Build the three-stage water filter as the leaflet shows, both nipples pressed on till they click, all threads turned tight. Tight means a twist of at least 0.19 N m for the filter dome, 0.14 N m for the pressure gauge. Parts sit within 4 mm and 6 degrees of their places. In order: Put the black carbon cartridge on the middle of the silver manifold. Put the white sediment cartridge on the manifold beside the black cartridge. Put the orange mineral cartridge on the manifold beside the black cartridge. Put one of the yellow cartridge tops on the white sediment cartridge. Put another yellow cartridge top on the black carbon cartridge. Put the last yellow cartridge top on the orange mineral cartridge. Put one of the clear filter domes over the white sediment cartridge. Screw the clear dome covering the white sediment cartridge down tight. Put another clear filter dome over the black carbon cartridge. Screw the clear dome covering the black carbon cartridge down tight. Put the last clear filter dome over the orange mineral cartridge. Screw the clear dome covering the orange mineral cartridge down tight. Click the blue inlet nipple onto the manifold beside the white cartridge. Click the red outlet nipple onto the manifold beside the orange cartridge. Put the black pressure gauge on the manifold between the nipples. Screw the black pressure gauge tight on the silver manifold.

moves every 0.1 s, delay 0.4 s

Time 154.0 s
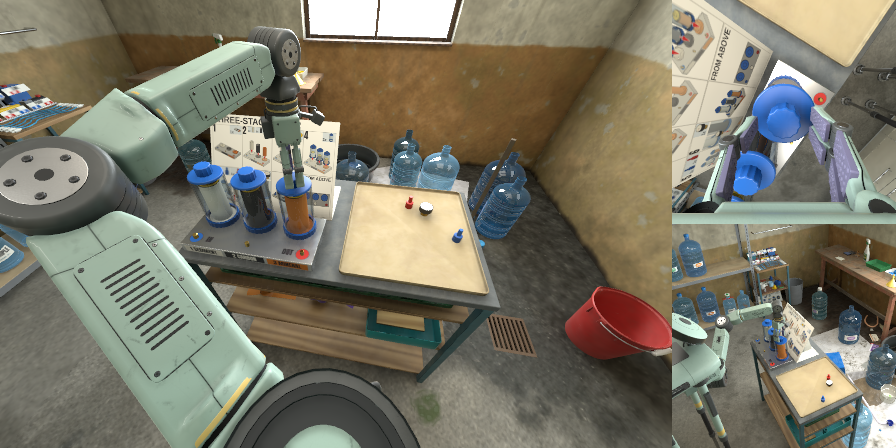C544 R472581378500600500537500407066e434538299

R500500500500500500500
hold
hold
R508490499502499499500
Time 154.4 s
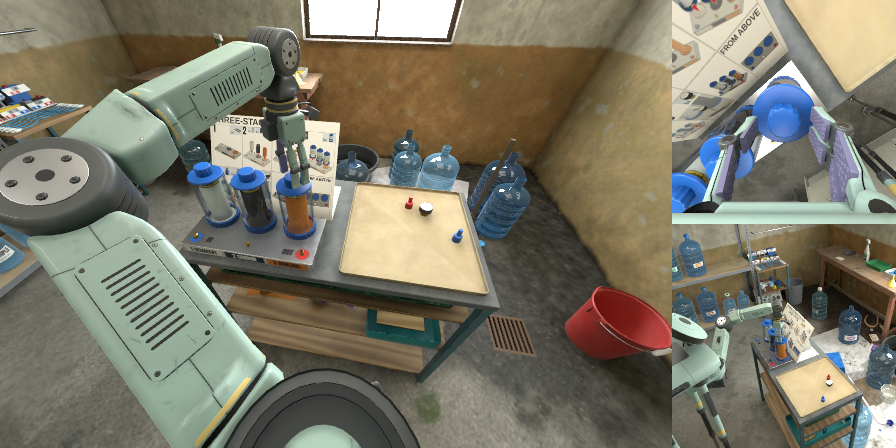C544 R473581378500600500562500422066e434538299

R519481498504498498500e504495500
R536482496506497497500e501504504
R549493494507497495500e500508506
R555503493508496494500e500508506
R557509492509496494468e500515510
R557511493509496494500e502516513
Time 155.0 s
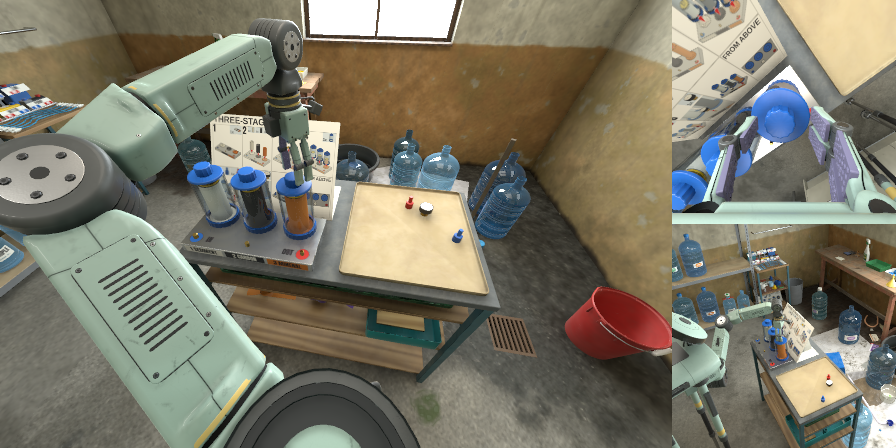C544 R476577378501600503564501423066e434536298

R557513494508496493500
R557513493508495493500e508507513
R556513492508496493500e510516519
R557513492508496493500e513516521
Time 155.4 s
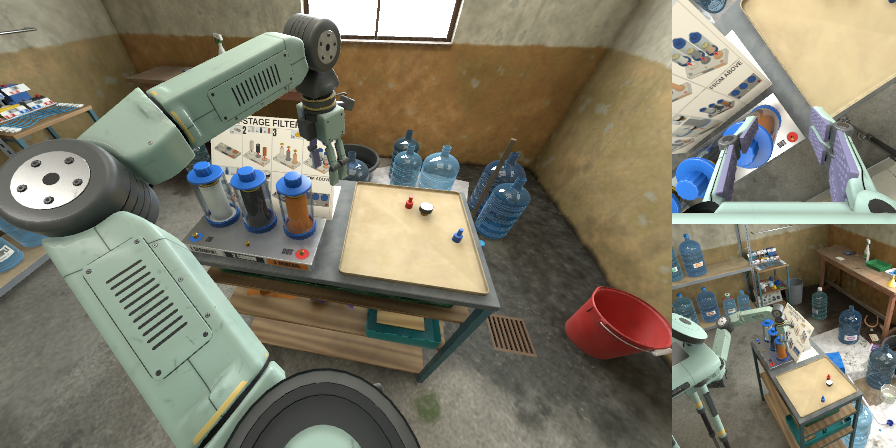C544 R497577375507599514568505427065e435540301

R556513494508496493500e516509519
R557513493508496492500
R557513492508496492500
R556513493508496492500
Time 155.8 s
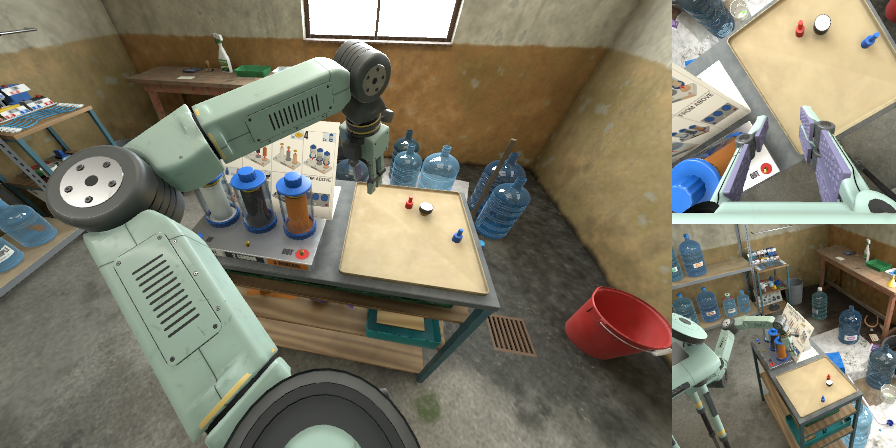C544 R521582372515595526573508432036e438545308

R556513493508496493500
R556514493508496492500
R556516494509496492500
R553521495509497492500
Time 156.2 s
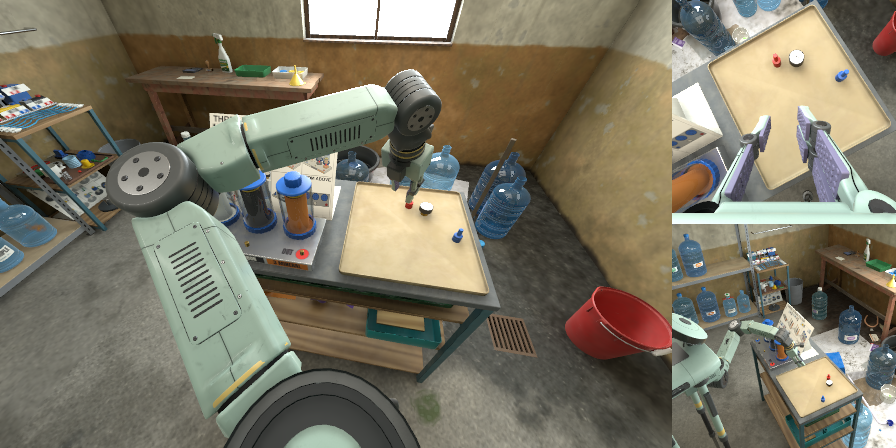C544 R541587369521591536577507437034e446547316

R551527496509497491500
R543535498508496491500
R533539501507497492500
R520536502506498494500
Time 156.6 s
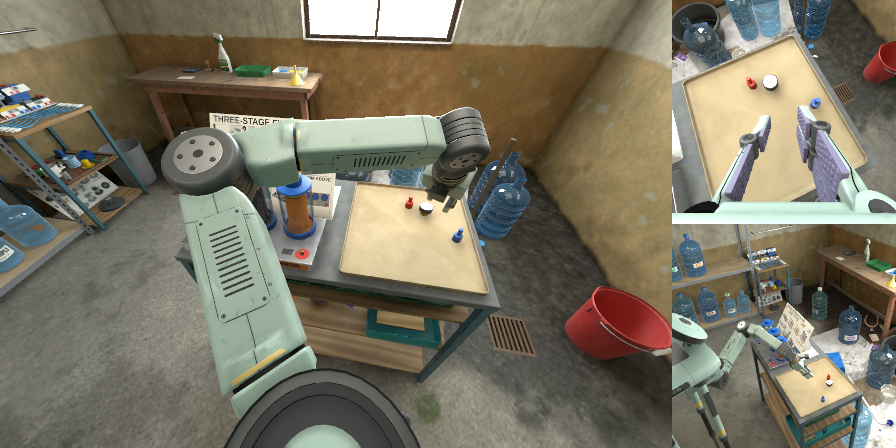C544 R566593366529582549582505443034e459546323

R509528503504498496500
R502515502502499498500
R500506501
hold
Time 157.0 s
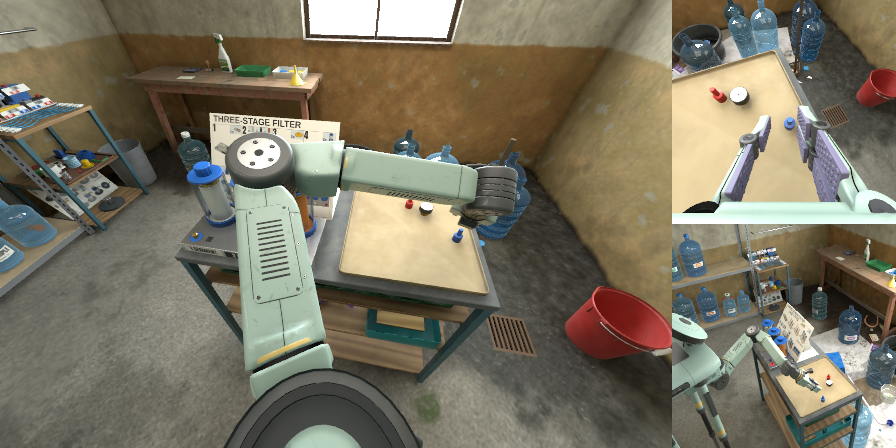C544 R585606365535573559585502447034e473552331

hold
hold
hold
R502512507
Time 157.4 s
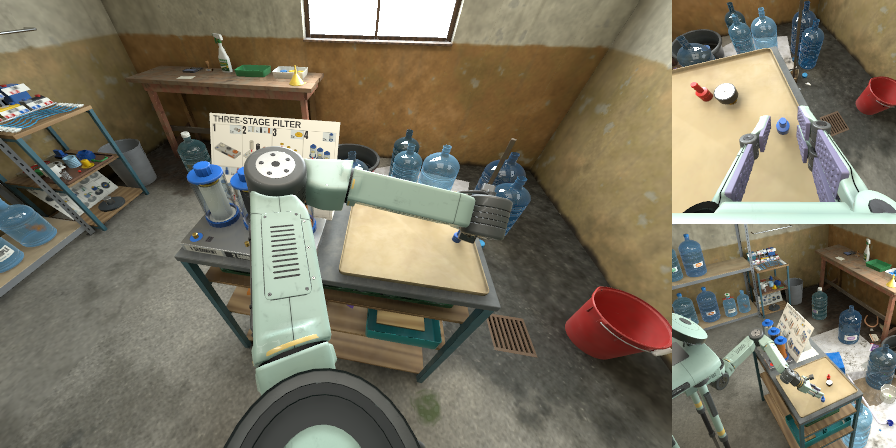C544 R587614365537569562586500449034e475558333

R505524512
R506528513
R505521510
R503512506
R502505502
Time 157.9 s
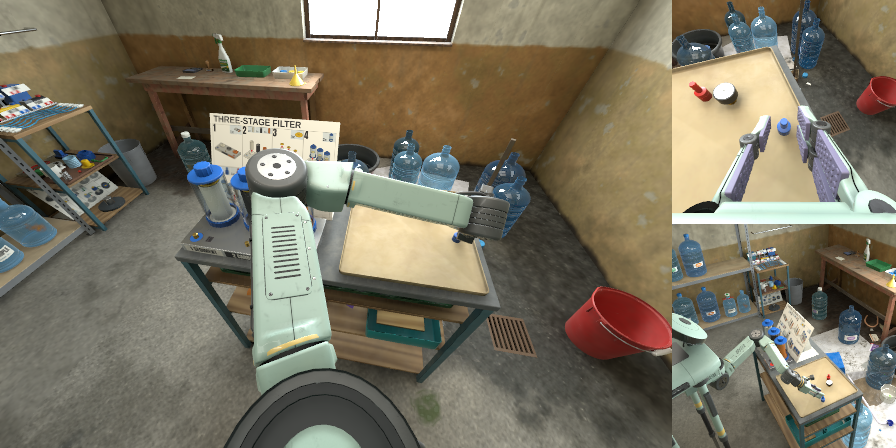C544 R588617367537569562586500449034e476559333

hold
R500500499500500499474
hold
hold
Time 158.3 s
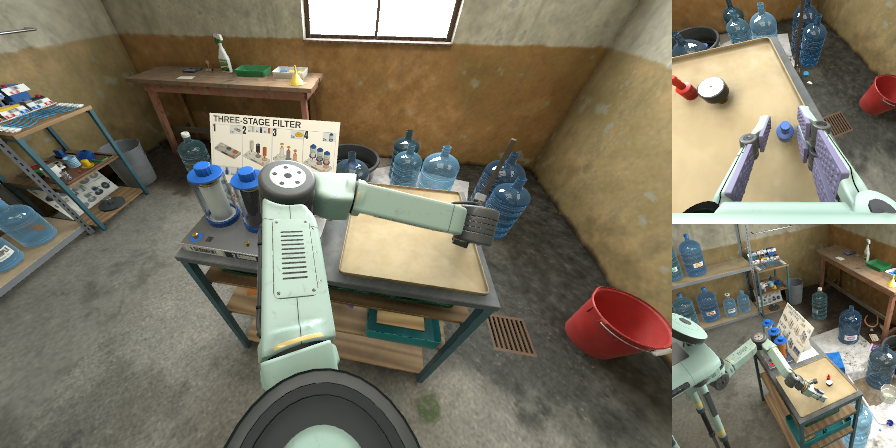C544 R590624371537569562586500449034e478565335

hold
hold
hold
hold
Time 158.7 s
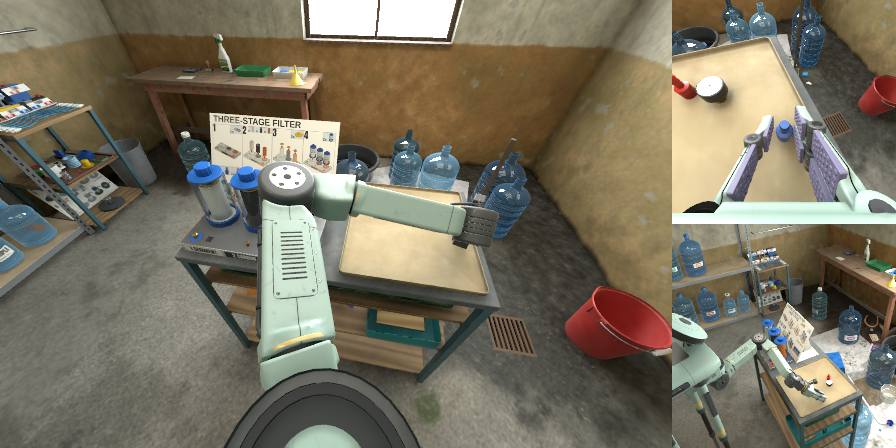C544 R590624370538569562586500449026e478565335

R500500500500500500496
hold
hold
hold
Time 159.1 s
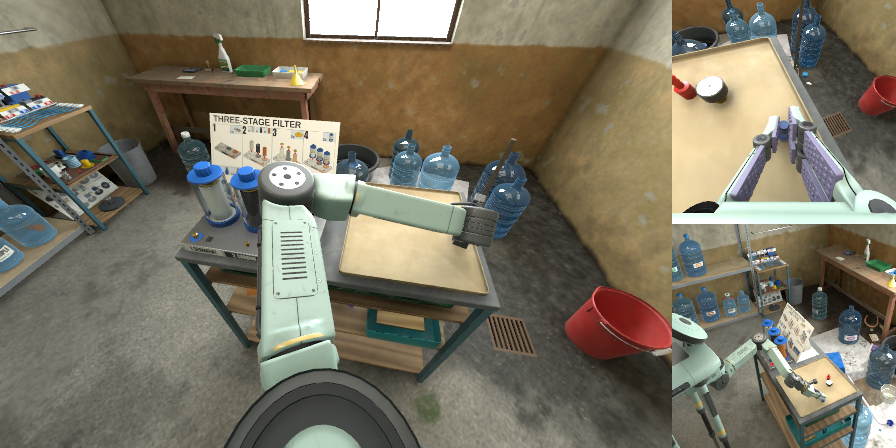C544 R590624370538569562586500448011e478565335

hold
R496486500500499500500
R491472499499497500500
R478463496498495501500
R466463493497494501500
R455469492497493501500e463474482
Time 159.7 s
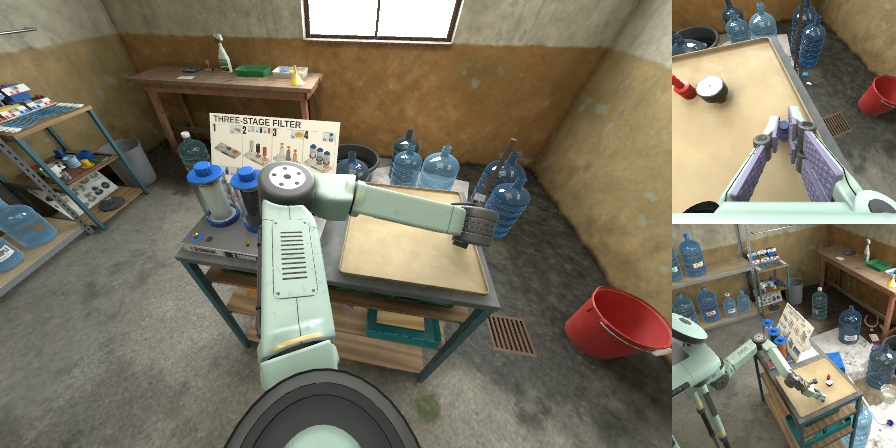C544 R590624370538569562586500448010e478565335

R451476490497493501500
R447482490497492501500
R446486490497492501500
R443488489497492501500
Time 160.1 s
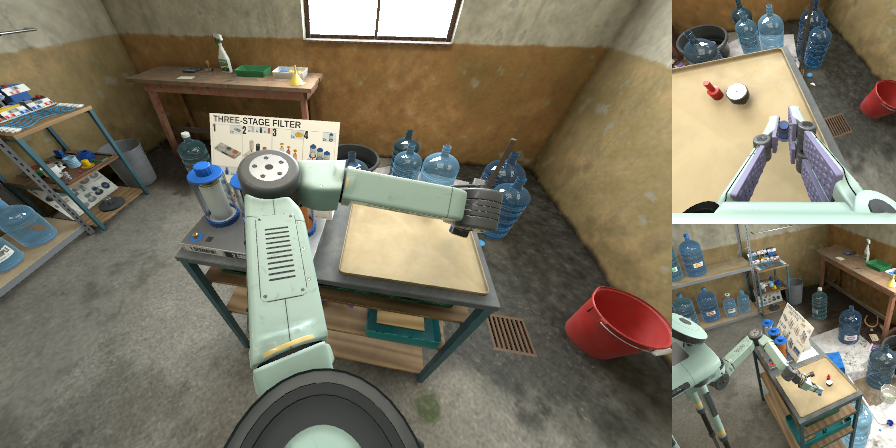C544 R581611369534570563589499454010e471558332

R443489489498492501500
R445489489498492501500
R443489490498492501500
R443488490498492501500
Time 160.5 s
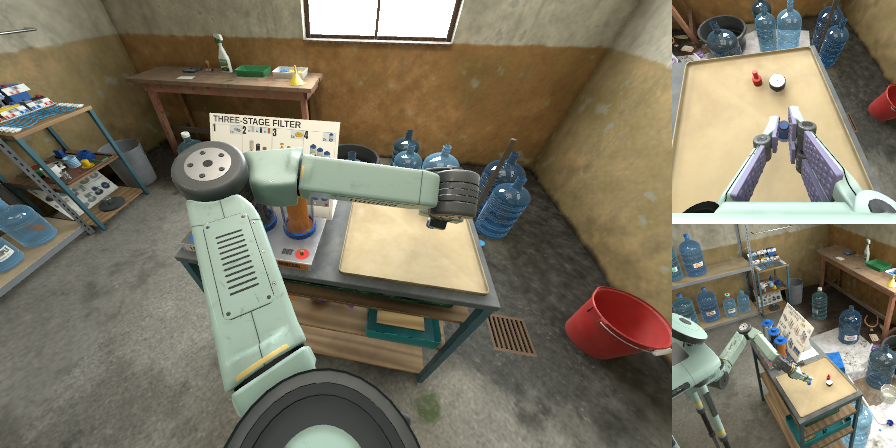C544 R561603365527573563593498463010e454551322

R443489492498492501500
R443489493498491501500
R443489494498491501500e469501453
R442488495499491501500e471502450
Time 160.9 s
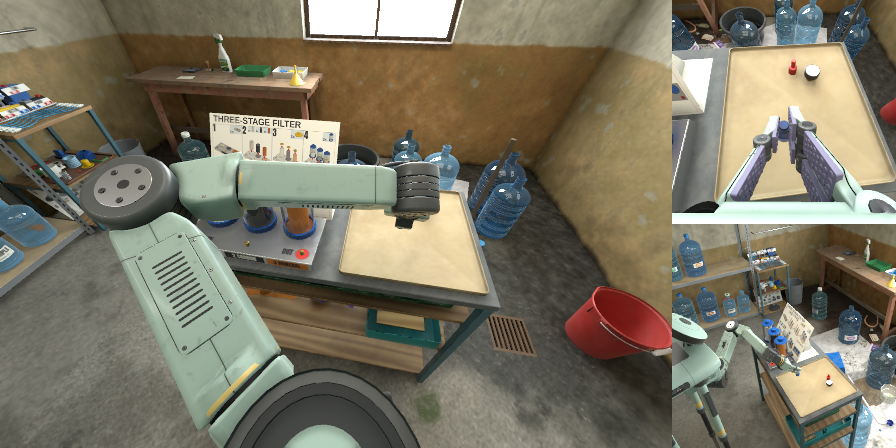C544 R538598360519575564596498473010e437549308

R443488497499492501500
R443488498499492501500
R443488499499492501500
R443488500500491501500
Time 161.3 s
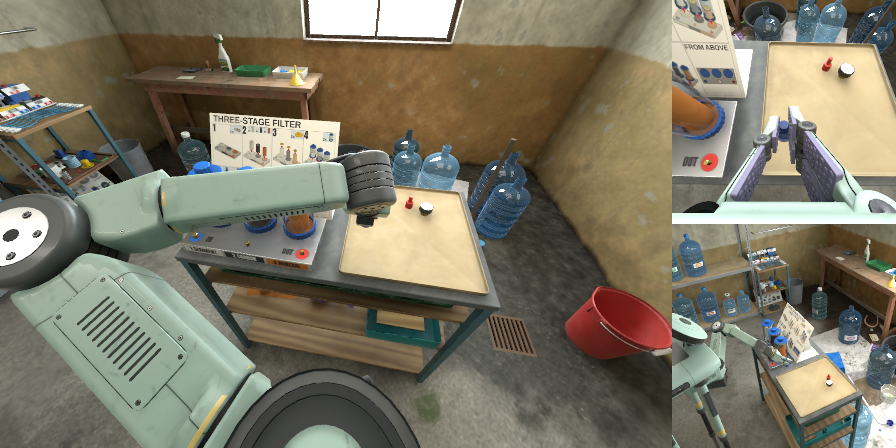C544 R518594358512576564598498483010e422550290

R444488501500491501500
R444488503500492501500
R443488504500492501500
R443488505500492501500
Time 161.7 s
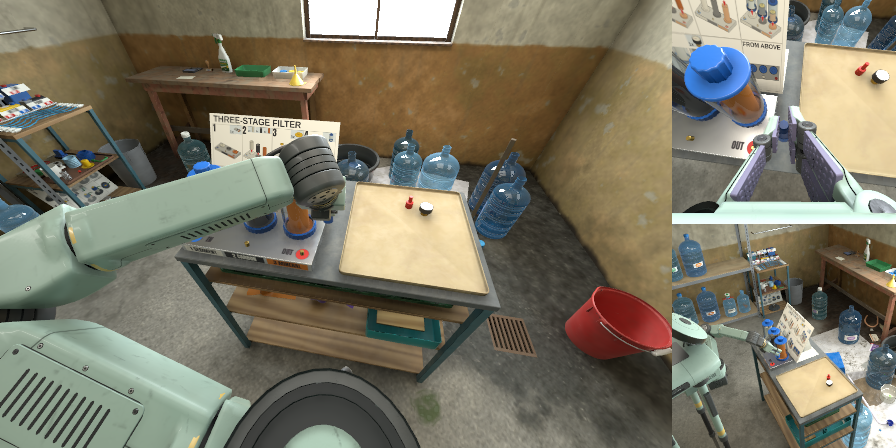C544 R492588356504577564600499495010e413553271

R443488506500492501500
R445488507501492501500
R444488509501491501500
R444488509501491501500
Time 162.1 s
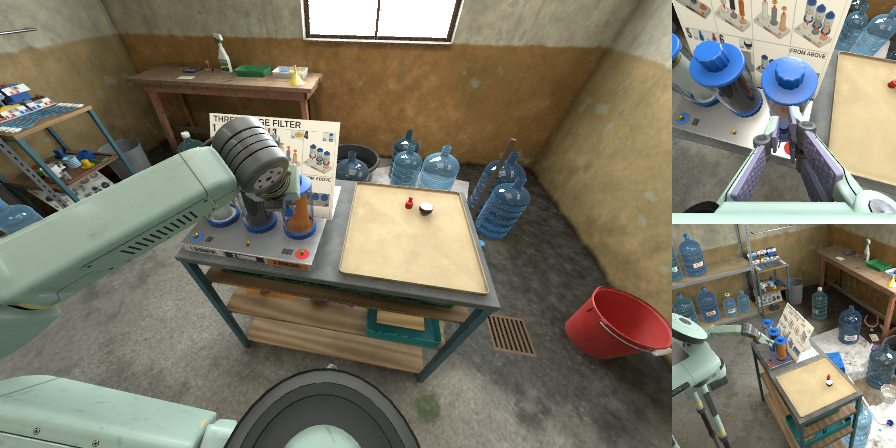C544 R469583357496577563600500507010e409557256

R444488509501492501500
R444489509502492501500
R444490510502492501500
R444497510502491501500
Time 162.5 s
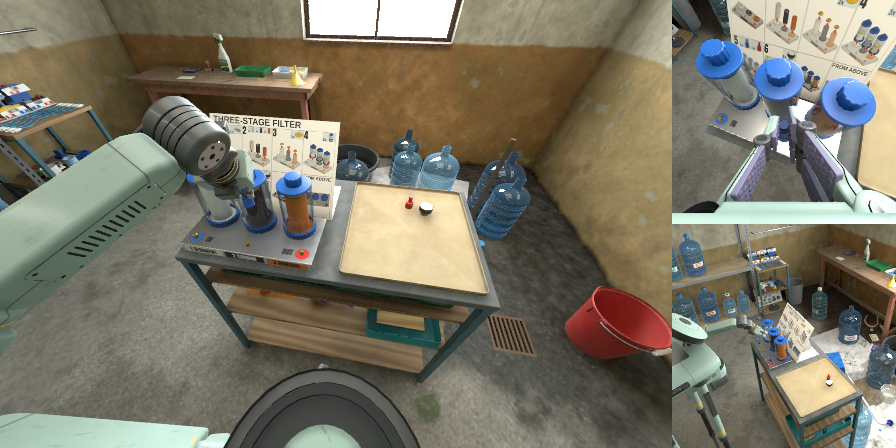C544 R449579360489577563599501516010e408559248

R447506509503490501500
R451522508504489502500
R461536506504489502500
R475547504503490502500
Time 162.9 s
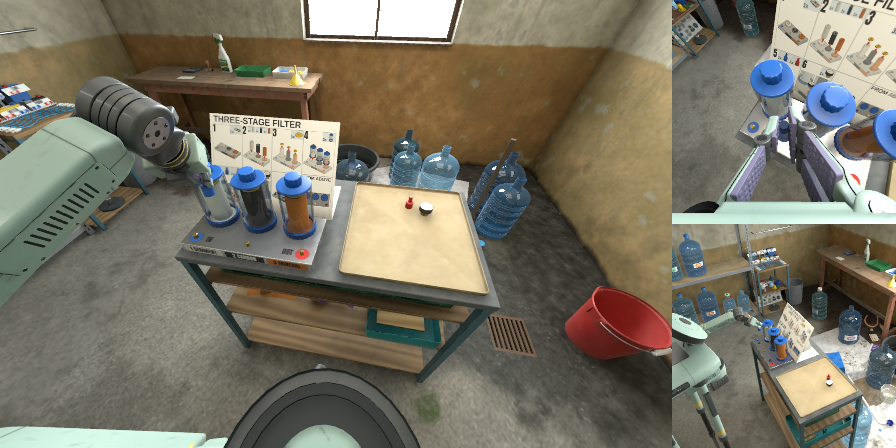C544 R423574364481576562596501529010e408559245

R486554502503491501500
R495556501503492501500
R500551501503494501500
R501541500502496501500
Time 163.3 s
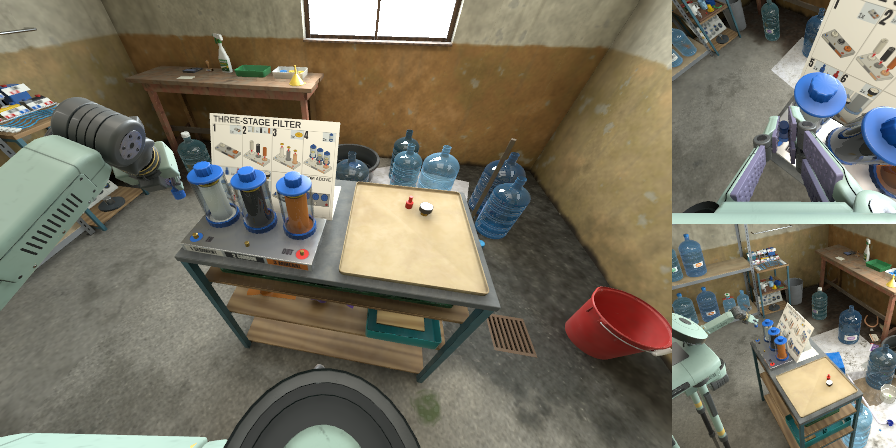C544 R403581367471573562591501542010e408564245

R501529500502497500500
R500514499
R500506500500499500500
R500500500
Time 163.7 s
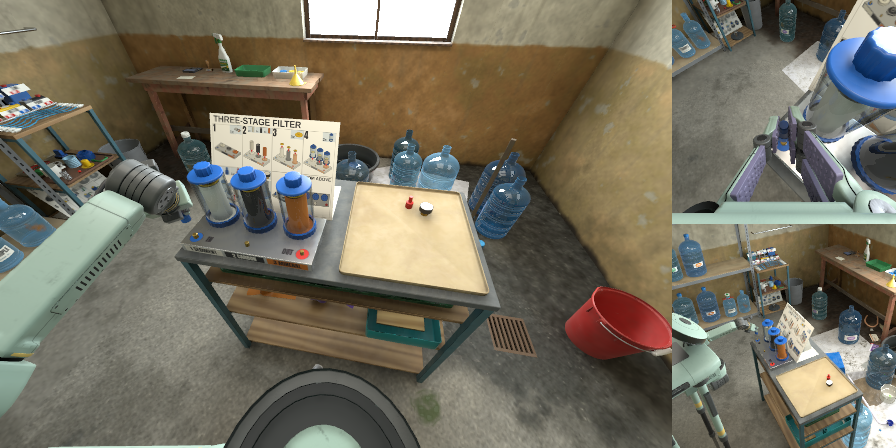C544 R399603368462570561585500552010e407576243

hold
hold
R500505499499500500500
R500510499499500501500
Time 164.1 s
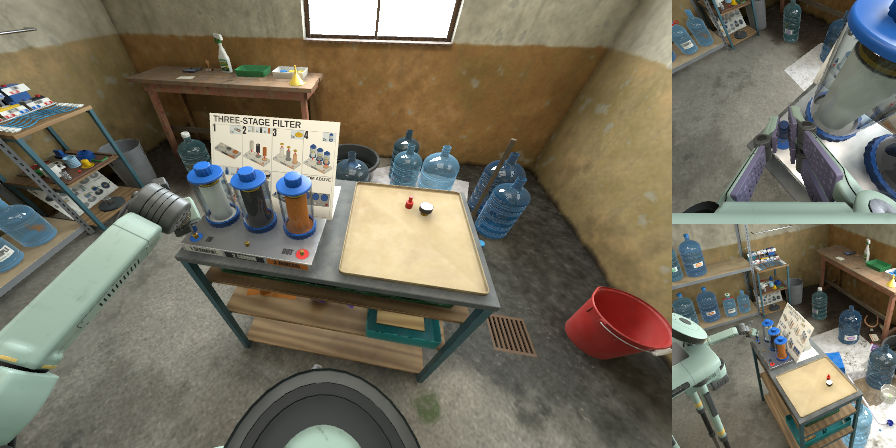C544 R399611368461569561584500554010e407581242

R500512499499500501500
R500511500
R500510500499500500500
R500511500
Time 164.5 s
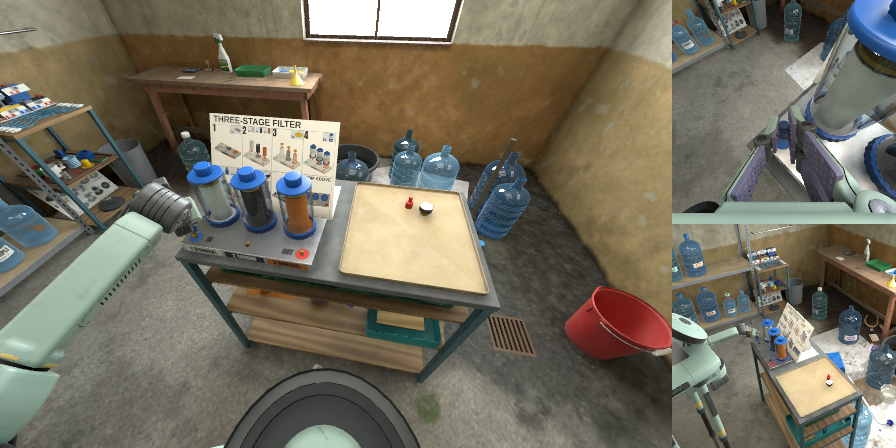C544 R399611368460569561584500555010e407581243

R500507500
hold
hold
R500508501499500499500
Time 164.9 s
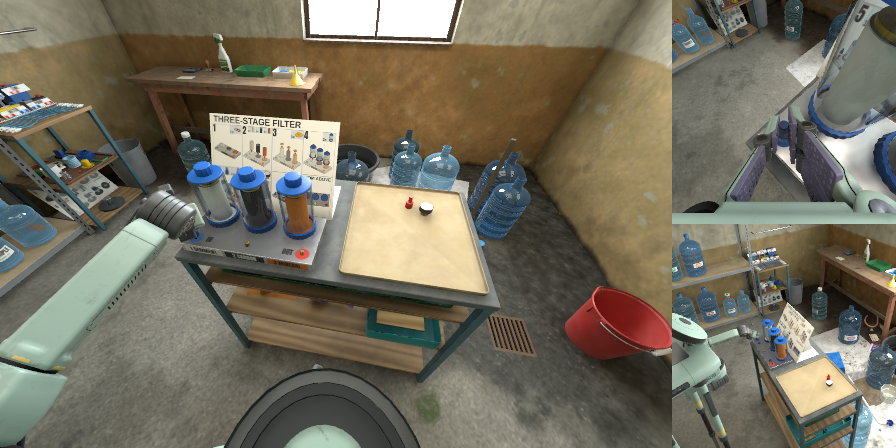C544 R399616368460569560584502555010e407583243

R499512502498500498500
R499517502497500498500
R498521503496500498500
R498522502
R498522502
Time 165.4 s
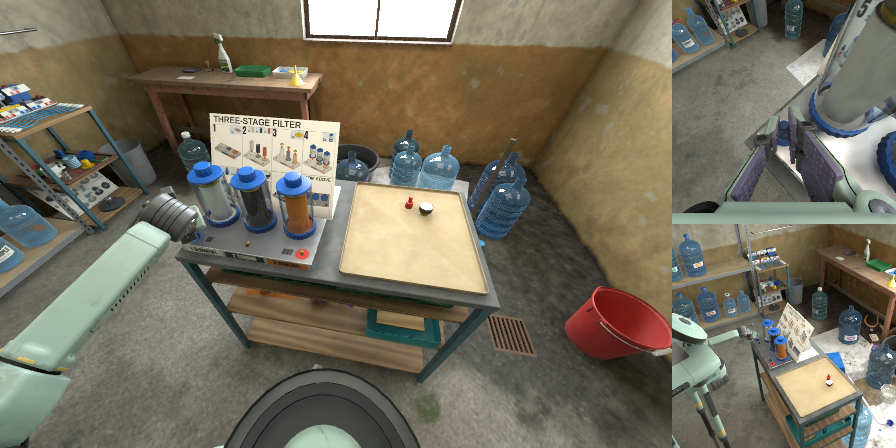C544 R399617368460569560584502555010e407584243

hold
hold
R499509501498500499500
R500499499500500500500
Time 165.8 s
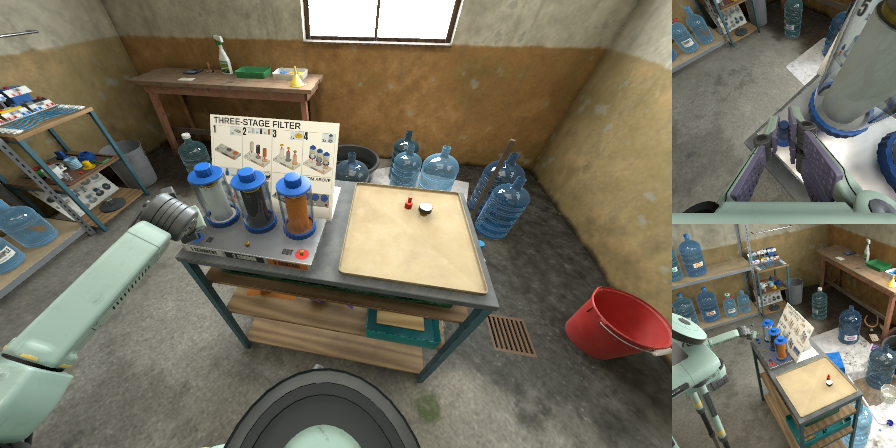C544 R399617369460570560584502554010e406584245

R500496499
hold
hold
R500496500501500501523
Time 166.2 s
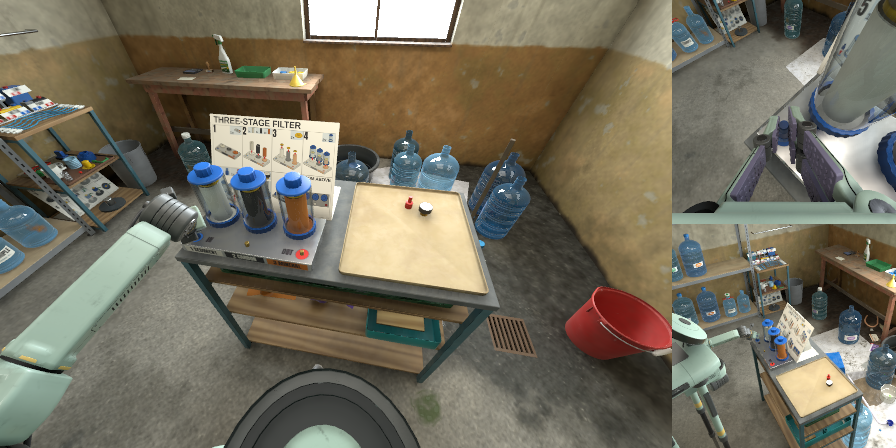C544 R399617368460569560584501554010e407584244

hold
R501499499
hold
hold
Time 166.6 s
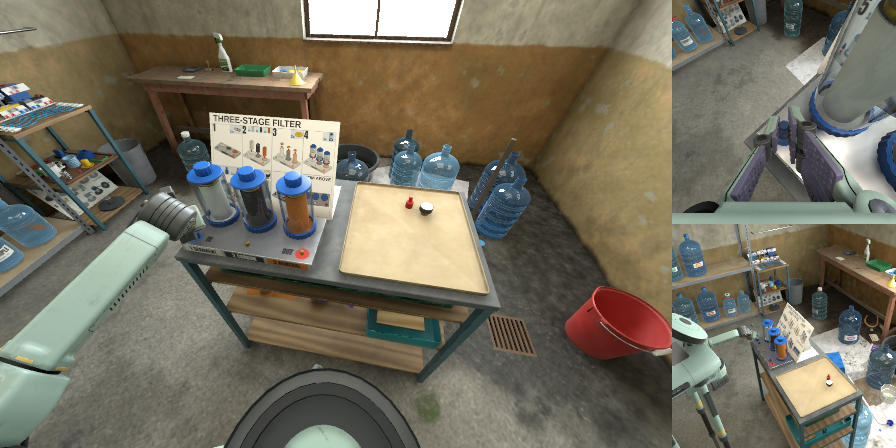C544 R399617368460570560584501554011e407584243

hold
hold
hold
R507490493499501500500
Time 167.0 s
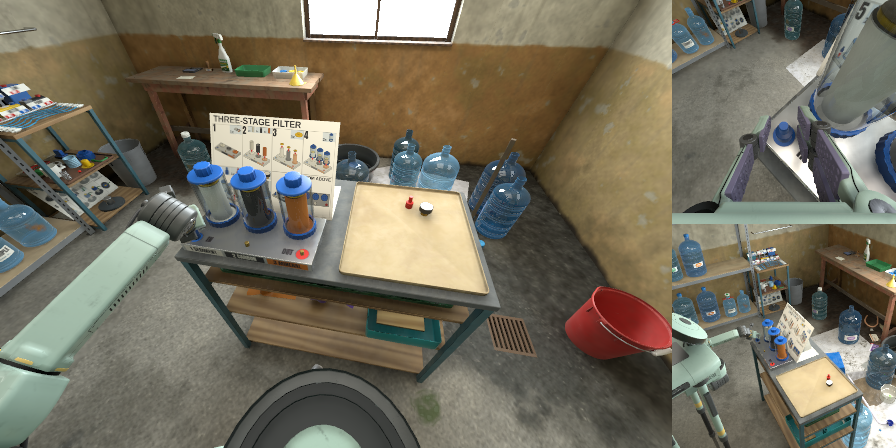C544 R399616368460569560584502554033e407584243

R516479485499503499500
R530472479498505499500
R541475479498507499500
R551481481497508499500
R557487483497509499493e501485498
R559494487497509499500e500487505
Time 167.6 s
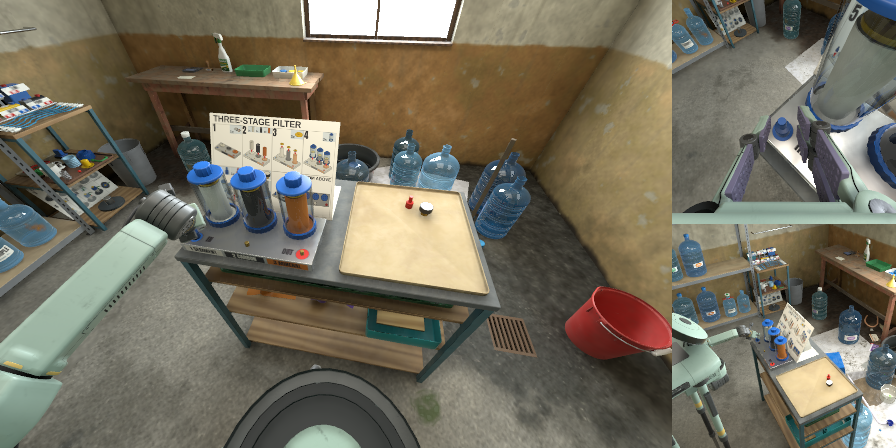C544 R402612365461570560585502553034e407581240

R559500490497509498500e499492510
R561502492498509498500e499492516
R561504493498509499500e498494520
R560503495498510499500
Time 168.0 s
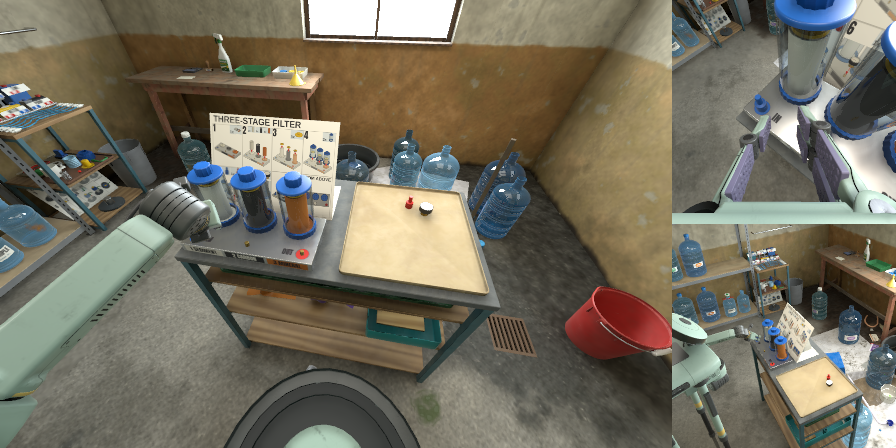C544 R421604357468572562590503543033e407575237

R560503498498510498500
R560503501499510498500
R561504504499510499500
R559504507499510499500
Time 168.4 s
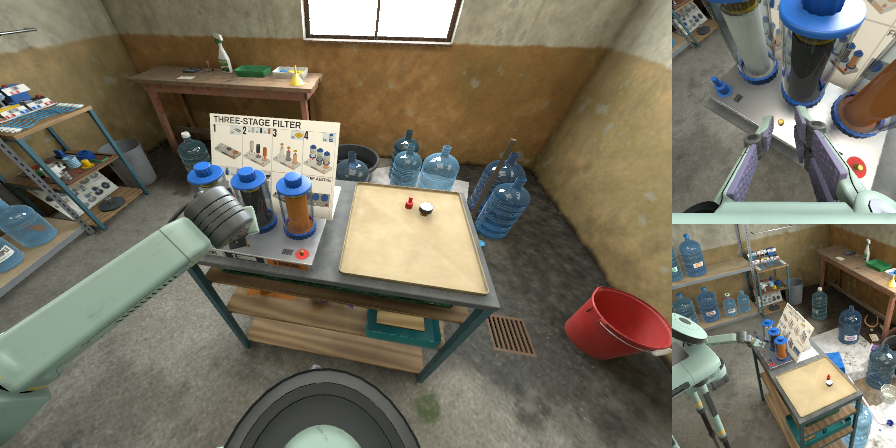C544 R445604353477574563595502532027e407572242

R560503510500510499500
R559503514500510499500
R558503517500511499500
R556503520500511499500
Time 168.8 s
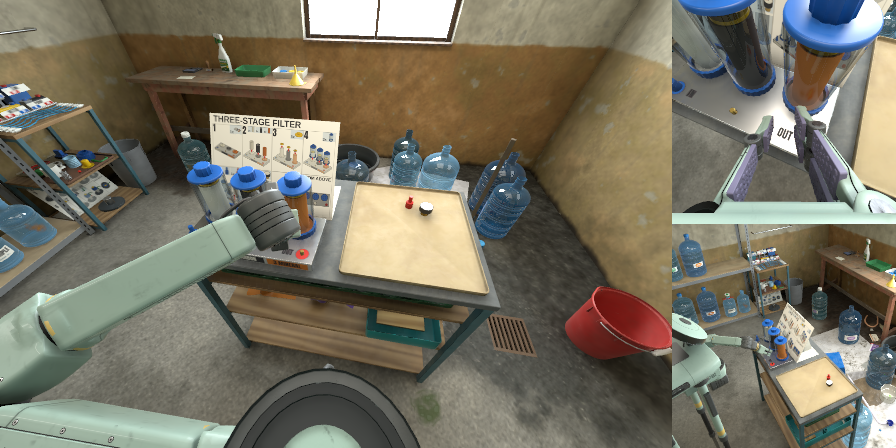C544 R470605353487575564598501519027e408570258

R554503523501510499500
R553503526501510499500
R552503529502510499500e530499544
R550502532502510499500
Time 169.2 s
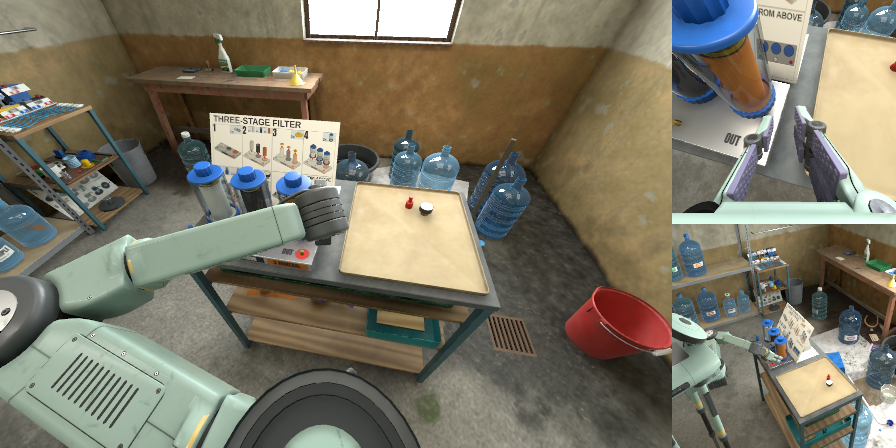C544 R494607358497576565600501504027e414567282

R548502534502509499500
R547502536502509499500
R547502538503510499500
R545503537503509499500
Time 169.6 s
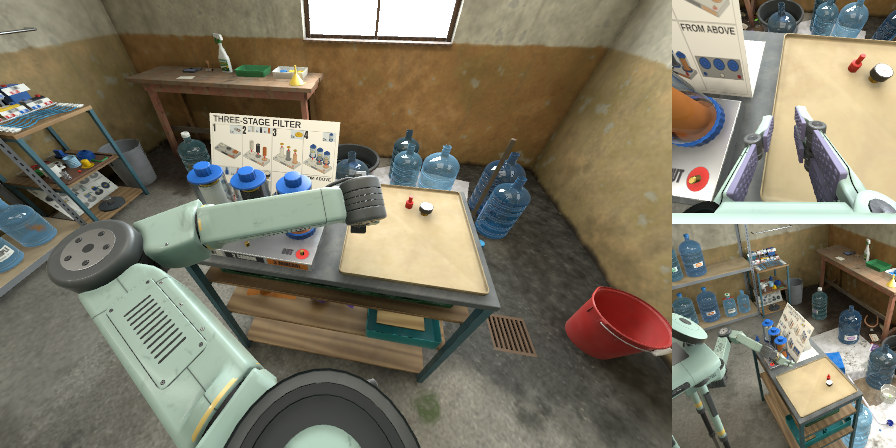C544 R516608368506575566600500491027e426566302

R545503538503509499500
R544505538503509499500
R542507537504508499500
R533509530503506499500
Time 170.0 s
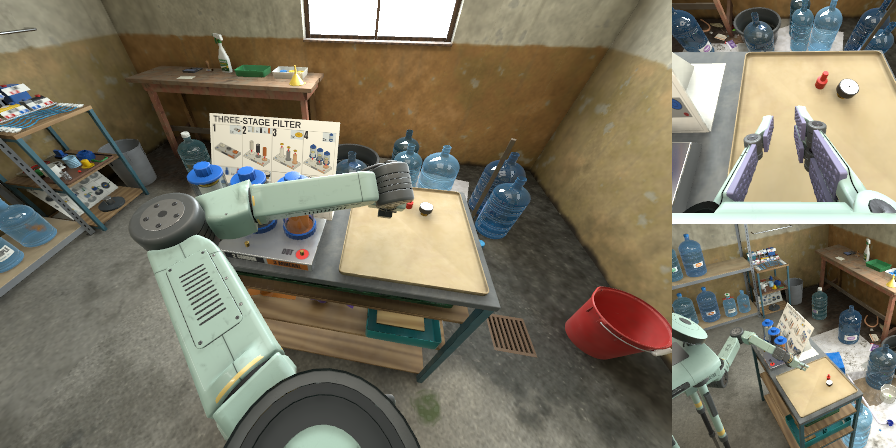C544 R536609383515574566597500478027e440568317

R521509522502504499500
R510506513
hold
hold
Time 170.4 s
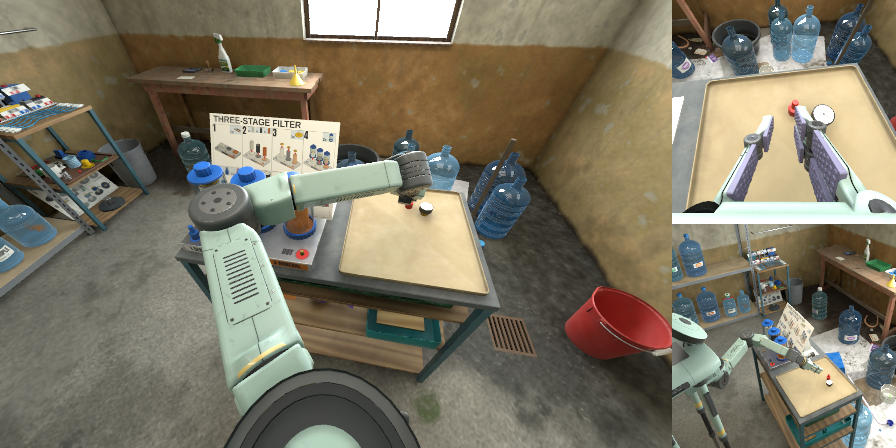C544 R555611398524571566594500466027e455571327

hold
hold
hold
R501512506501500500500e502503501
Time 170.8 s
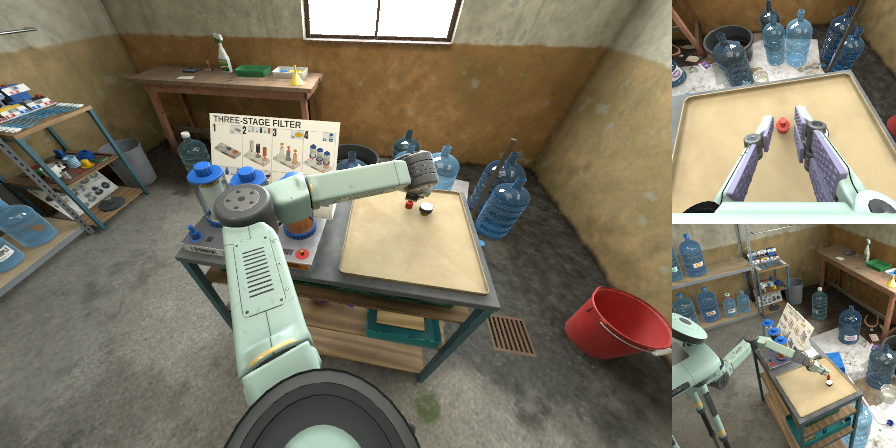C544 R561614404527570566593500463027e460573330

R503524512501501500500
R505528514
R504521511
R502512505
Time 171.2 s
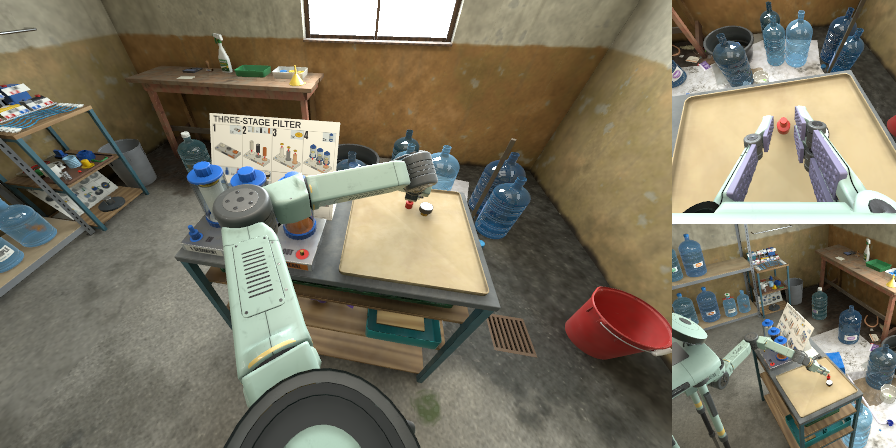C544 R561614404527570567593500463027e460574330

R500505502
hold
R500500500500500500481
hold
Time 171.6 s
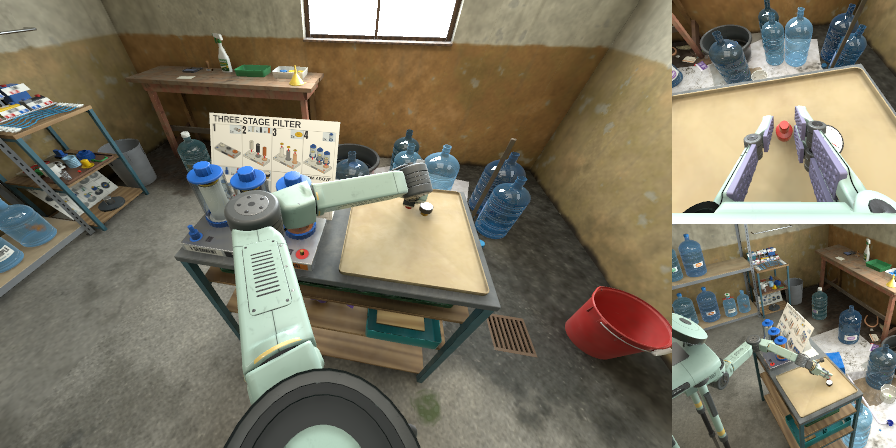C544 R562624409527569567593500462027e463578331

hold
hold
R500500500
hold
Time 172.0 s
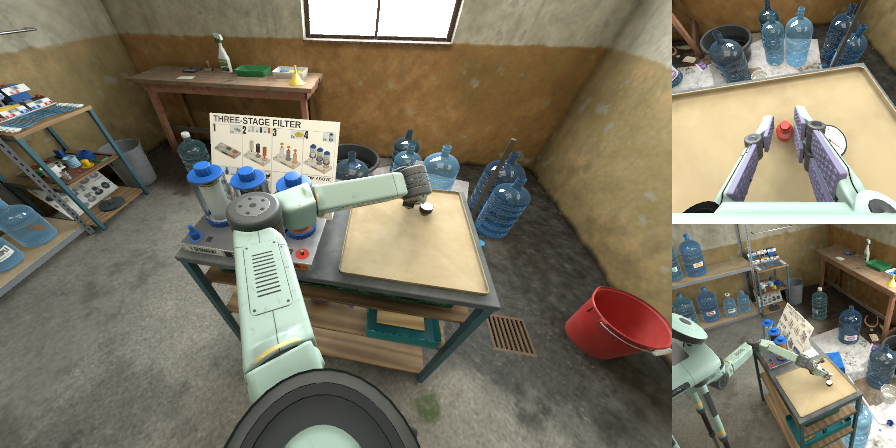C544 R562624409527569567593500462023e463579331

hold
R500500500500500500496
hold
hold
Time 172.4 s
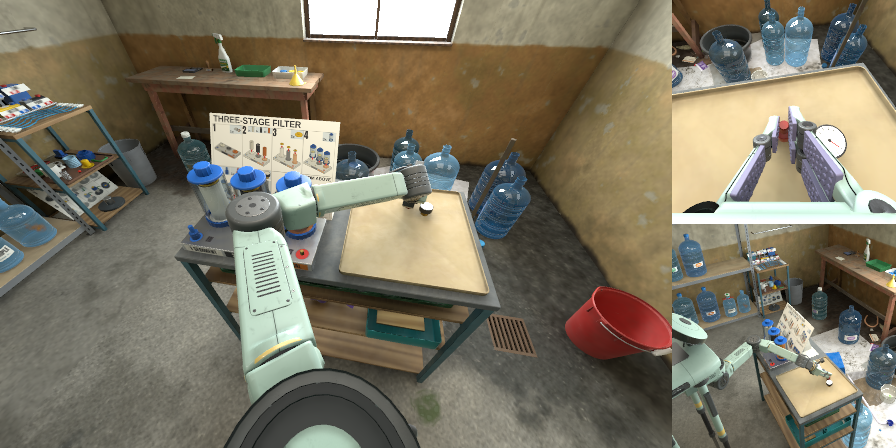C544 R562624409527569567593500462011e463579331

R500500500500500500504
hold
hold
R493489496
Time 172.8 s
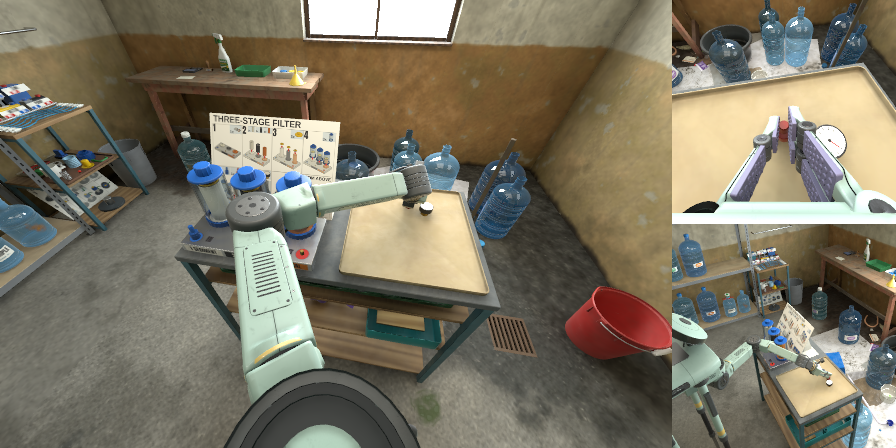C544 R562624409527569567593500462010e463579331

R484478490
R471474481
R461480474500499500500
R454487471
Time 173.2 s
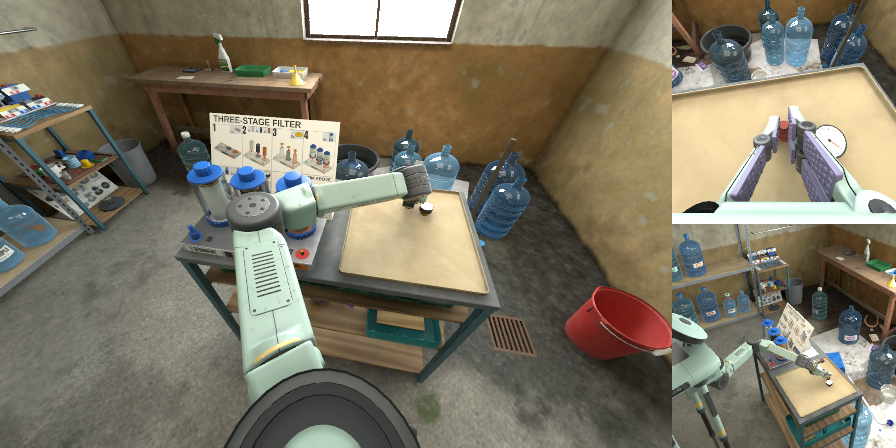C544 R562624409527569567593500462010e463579331

R451492468e453493467
R451495467e454493463
R452495467499499500500
R451496468
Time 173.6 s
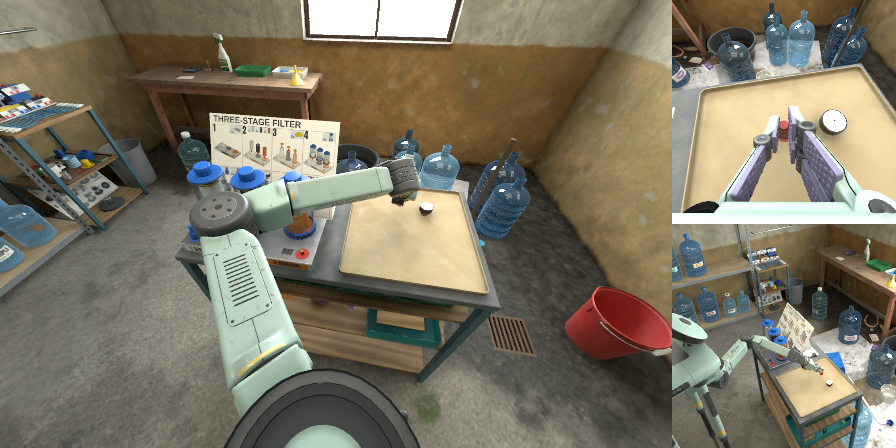C544 R549615401527568568593500463010e452574325

R450496468500499500500
R451497467500499500500
R452496468e468495445
R452496468499499500500
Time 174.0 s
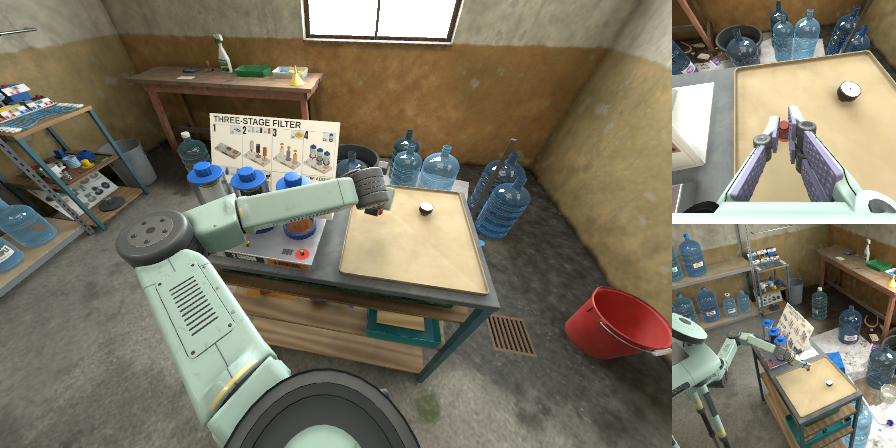C544 R530612387527569568593500464010e433572311

R451496468
R451496467499499500500
R452496468
R452498468500499501500
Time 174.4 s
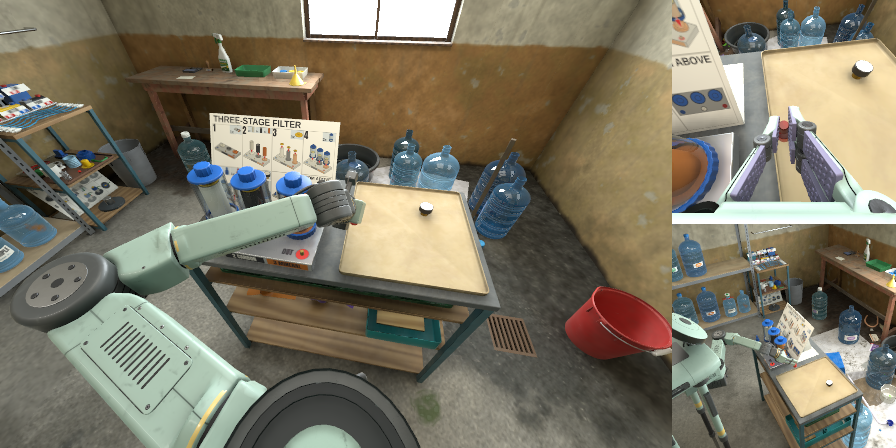C544 R512611376526568568594500465010e417572290

R454500470500499500500
R463503476500499500500
R474506483e502501460
R487505492e502498481
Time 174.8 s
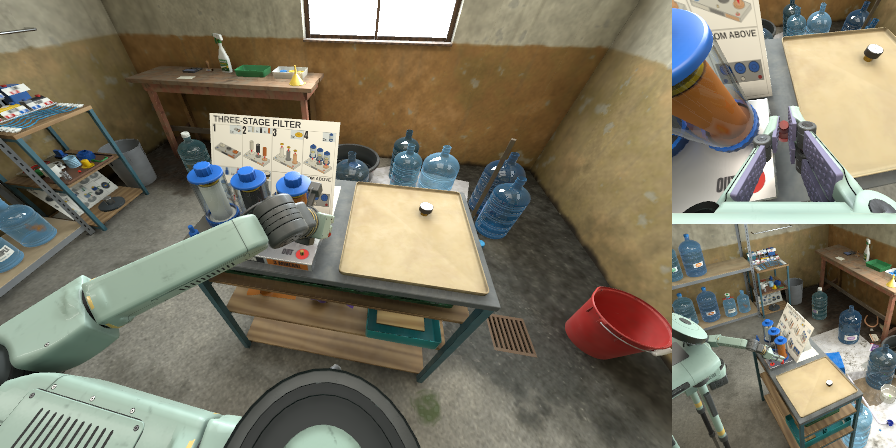C544 R490609361525569568594500466010e408572263

R495502497e501500494
hold
hold
hold
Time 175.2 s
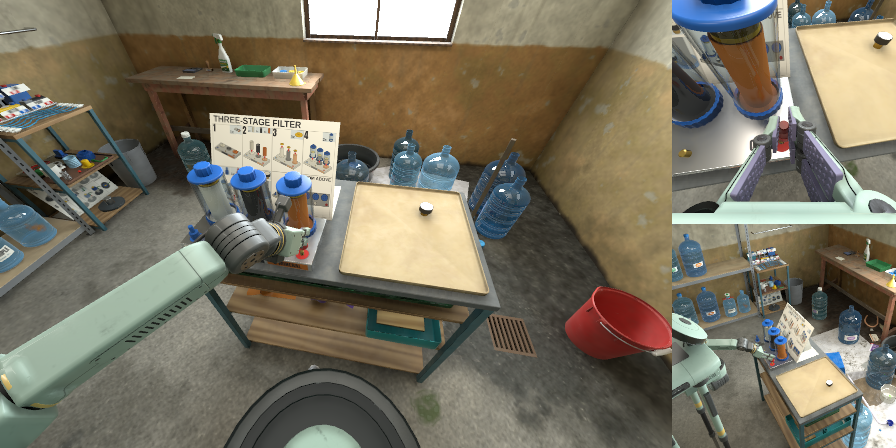C544 R477610352524569569594500467010e407574239

hold
R500505501499500501500
R500511501
R500513501499500501500
